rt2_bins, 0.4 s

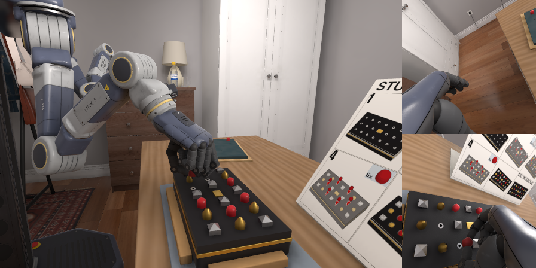R 310 -586 72, 0 0 -100, 62 -78 0, 5, tips 17 30 106, 19 56 108, 7 44 67, -10 41 60, -21 40 54. L 401 175 194, 0 -1 -100, -100 0 0, 96, tips 15 12 123, 21 -106 124, 4 -106 125, -13 -107 122, -28 -104 102. Base. Camera 108 -942 248, 51 83 -21, 85 -52 0

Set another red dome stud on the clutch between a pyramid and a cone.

0 128 126 116 128 128 128 248 128 128 128 128 128 128 128 128 128 128 128 128 128 128 128 128 128 128 128 128 128 0 128 128 128 128 128 128 128 128 128 128 128 128 128 128 128 128 128 128
